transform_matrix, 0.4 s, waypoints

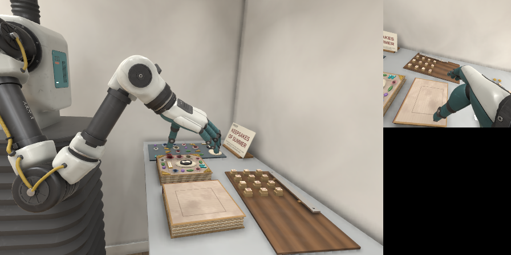R 468 -206 238, 13 37 -92, 99 -13 9, 96, tips 15 -12 123, 21 106 124, 4 106 125, -13 107 122, -28 104 102. Base. Camera 393 -702 398, 14 96 -23, 99 -13 5
matrix: 0.088 0.988 0.129 0.468 0.920 -0.130 0.371 -0.206 0.383 0.086 -0.920 0.238; gripper: 0.096; thumb: 0.015 -0.012 0.123; index: 0.021 0.106 0.124; middle: 0.004 0.106 0.125; ring: -0.013 0.107 0.122; little: -0.028 0.104 0.102
base: 0.000 0.000 0.000

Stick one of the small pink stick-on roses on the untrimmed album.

matrix: 0.035 0.998 0.048 0.497 0.995 -0.039 0.094 -0.211 0.095 0.044 -0.994 0.226
